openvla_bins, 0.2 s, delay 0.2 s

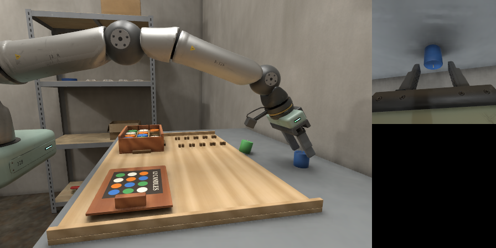R 325 69 554, 54 82 17, -7 -16 98, 56. Base. Camera 1013, -1 -99 -16

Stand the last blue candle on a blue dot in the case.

128 128 128 130 128 128 36 128 128 128
